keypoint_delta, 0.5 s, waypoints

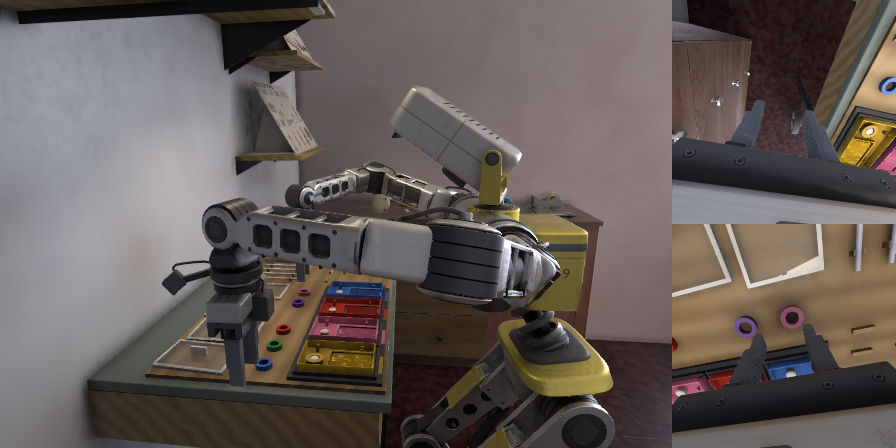R -95 404 1102, 0 100 0, 15 0 99, 46. L -136 341 554, 1 100 0, 15 0 99, 46. Base. Camera 479, 0 24 97, 100 2 0

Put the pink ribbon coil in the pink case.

R499515513499499499498500499 L500500500500500501500500501 B500500500
